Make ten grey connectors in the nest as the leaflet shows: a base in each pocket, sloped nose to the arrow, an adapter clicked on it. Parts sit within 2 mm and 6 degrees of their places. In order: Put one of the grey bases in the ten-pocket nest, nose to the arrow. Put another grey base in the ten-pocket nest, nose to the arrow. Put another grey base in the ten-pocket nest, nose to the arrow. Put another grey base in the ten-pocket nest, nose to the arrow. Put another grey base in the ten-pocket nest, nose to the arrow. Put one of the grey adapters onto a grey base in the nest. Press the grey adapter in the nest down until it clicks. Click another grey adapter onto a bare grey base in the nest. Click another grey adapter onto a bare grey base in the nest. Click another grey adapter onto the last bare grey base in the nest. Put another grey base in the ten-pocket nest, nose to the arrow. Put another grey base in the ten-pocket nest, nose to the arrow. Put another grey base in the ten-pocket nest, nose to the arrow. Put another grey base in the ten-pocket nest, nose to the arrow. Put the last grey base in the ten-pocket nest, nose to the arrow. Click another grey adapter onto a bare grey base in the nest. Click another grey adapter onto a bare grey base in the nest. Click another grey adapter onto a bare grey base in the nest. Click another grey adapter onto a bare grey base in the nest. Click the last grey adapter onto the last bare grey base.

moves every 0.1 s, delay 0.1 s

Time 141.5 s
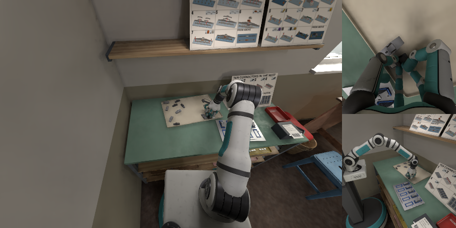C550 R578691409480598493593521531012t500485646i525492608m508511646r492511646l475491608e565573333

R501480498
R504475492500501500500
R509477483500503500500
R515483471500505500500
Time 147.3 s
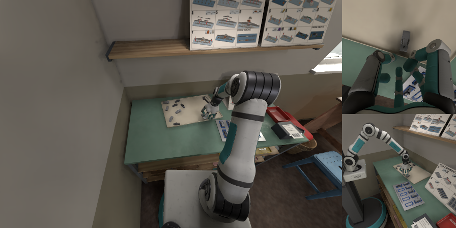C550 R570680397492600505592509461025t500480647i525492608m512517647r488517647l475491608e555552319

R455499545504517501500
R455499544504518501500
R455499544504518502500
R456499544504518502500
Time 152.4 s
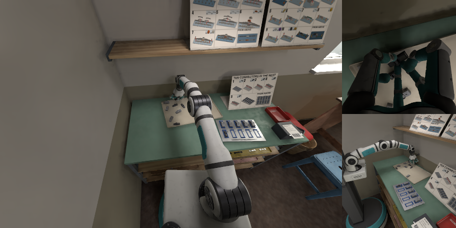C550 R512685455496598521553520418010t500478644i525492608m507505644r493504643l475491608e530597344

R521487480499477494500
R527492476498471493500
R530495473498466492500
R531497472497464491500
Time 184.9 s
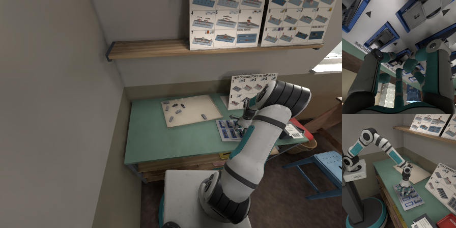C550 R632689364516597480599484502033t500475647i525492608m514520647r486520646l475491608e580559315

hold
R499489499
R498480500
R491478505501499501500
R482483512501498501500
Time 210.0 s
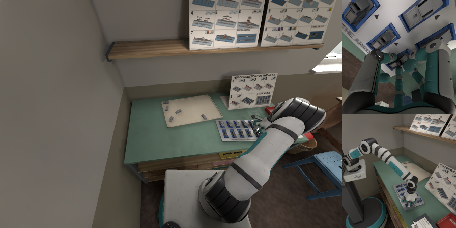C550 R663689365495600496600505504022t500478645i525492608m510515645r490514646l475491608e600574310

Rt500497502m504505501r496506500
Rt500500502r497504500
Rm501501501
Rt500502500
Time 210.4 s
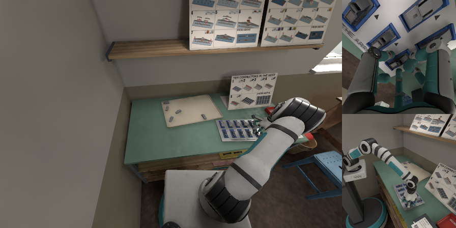C550 R663689365495600496600505504038t500471646i525492608m515521646r485521646l475491608e600574310

hold
hold
R500489499
R498480499
R490477503500499500500
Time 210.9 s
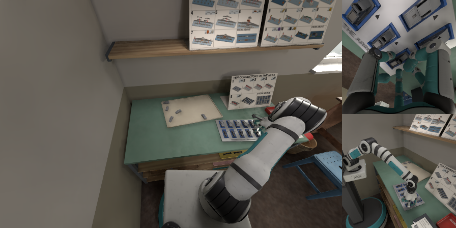C550 R663687365495600496600505504037t500473646i525492608m515521647r484522647l475491608e600573310

R480481508500498500500
R469487514501497500500
R459493518501496500500
R451497521501495500500
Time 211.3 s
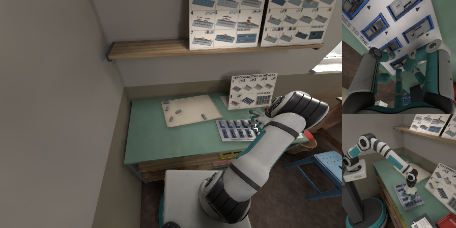C550 R653680369496600497600505507037t500473646i525492608m515521647r484522647l475491608e595566310

R447498523501494499500
R445499523501493499500
R445499523501493500500
R446499524501494500500
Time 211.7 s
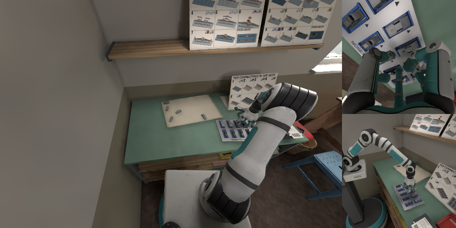C550 R631680379497600498599503517037t500473646i525492608m515521647r484522647l475491608e584560313

R446498524501494499500
R446499523501493499500
R446499523501493500500
R446499524501493500500
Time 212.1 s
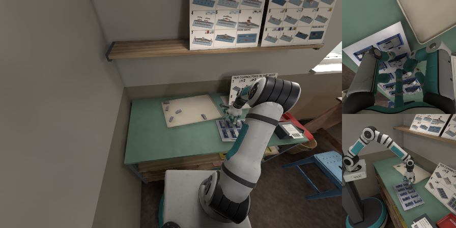C550 R608680390499600498596501526037t500473646i525492608m515521647r484522647l475491608e573557317

R447499524501494500500
R449500522501495500500
R453500520501495500500
R459501518501496500500
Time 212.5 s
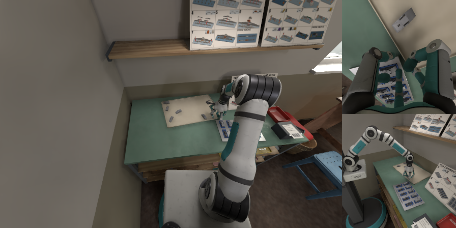C550 R586680400500600499594500535037t500473646i525492608m515521647r484522647l475491608e563557321

R466502515501498500500
R473503512
R478503510
R485503506
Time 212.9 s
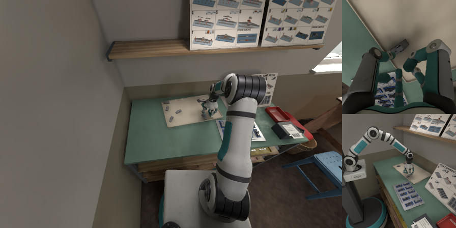C550 R572681407501600500593500537037t500473646i525492608m515521647r484522647l475491608e556559325

R491503503
R496501501
hold
hold
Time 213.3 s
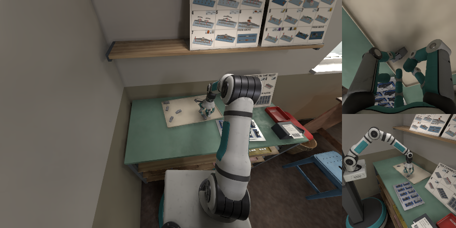C550 R568682408500600500593500537037t500473646i525492608m515521647r484522647l475491608e554560326

hold
hold
hold
R502500499
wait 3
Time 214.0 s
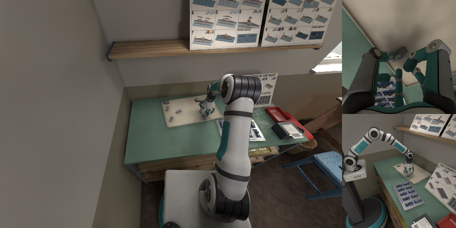C550 R569683408500600500593500537037t500473646i525492608m515521647r484522647l475491608e554560326

R500507499
R500515499
R500517499
R501514500
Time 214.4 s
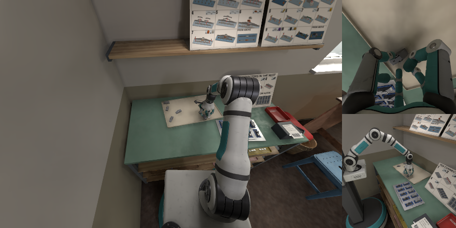C550 R568687408500600500593500537037t500473646i525492608m515521647r484522647l475491608e555562328

R501510499
R500506499
R500502499
hold
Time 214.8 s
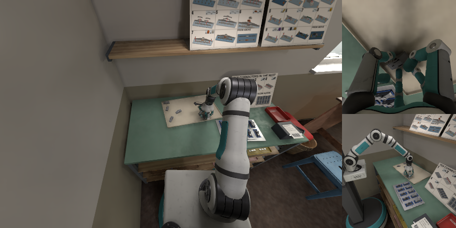C550 R569691408500600500593500537037t500473646i525492608m515521647r484522647l475491608e555564330

hold
Rt500509501m495493500r505493501
hold
Rt500507500m495493500r505492500
Rr504495499
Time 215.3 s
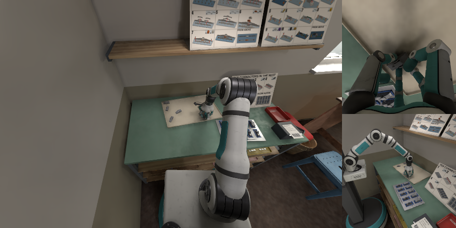C550 R569691408500600500593500537025t500480647i525492608m512517647r488517648l475491608e555565330

Rt500502499m497495499r503495498
Rt500504498m496494498r505494497
Rt500505498m496492498r505492496
Rt500507497m496492497r505491495
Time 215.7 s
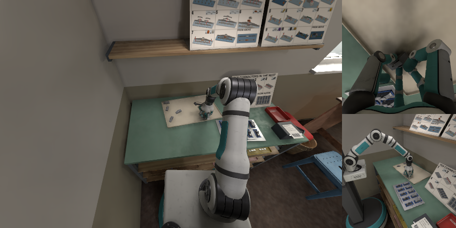C550 R569691408500600500593500537020t500480647i525492608m510514647r490514647l475491608e555565330

Rt500509496m497492496
Rt500511495m498493495r502492496
hold
hold
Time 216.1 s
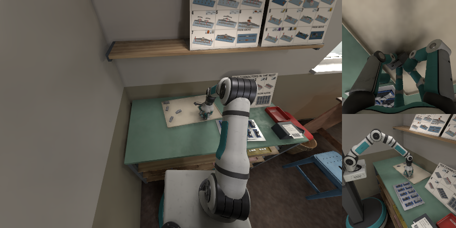C550 R569691408500600500593500537018t500480648i525492608m508512647r492513646l475491608e555565330

R500489499
R501479498
R506474491500502500500
R513477482500504500500
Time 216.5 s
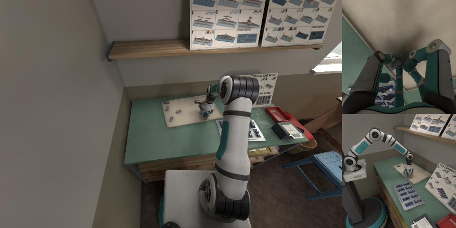C550 R569687408500600500593500537018t500480647i525492608m509513646r492513646l475491608e555562328

R521483472500505500500
R528490464500507500500
R533496456500510500500
R536498453500512500500
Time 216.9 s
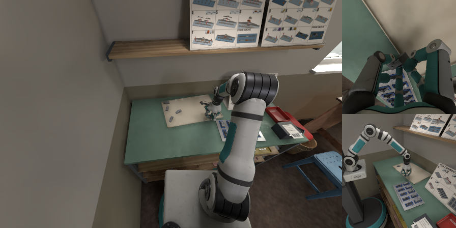C550 R579680395500600501596500528018t500480647i525492608m509513646r492513646l475491608e558554319

R535499453499512500500
R532500457499512500500
R528501462499510500500
R524502467500508500500
